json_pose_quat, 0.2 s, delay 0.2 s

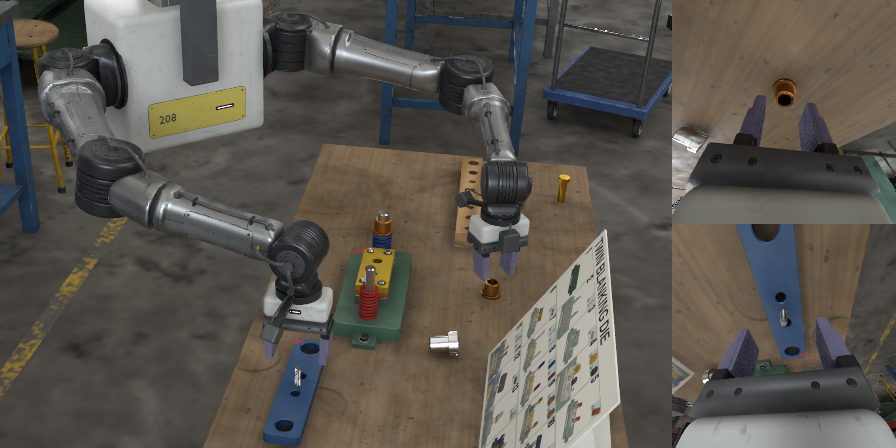R 680 -130 86, 0 0 -100, -68 -73 0, 72. L 621 320 60, 0 0 -100, 21 98 0, 43. Base. Camera 1745 -788 1003, -72 49 -49, 55 84 3
{"right": {"position": [0.680, -0.130, 0.086], "rotation": [0.000, 0.930, -0.367, -0.001], "gripper": 0.072}, "left": {"position": [0.621, 0.320, 0.060], "rotation": [0.001, 0.106, 0.994, 0.002], "gripper": 0.043}, "base": [0.000, 0.000, 0.000]}

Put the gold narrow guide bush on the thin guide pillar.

{"left": {"position": [0.620, 0.321, 0.025], "rotation": [-0.003, 0.101, 0.995, 0.001]}}
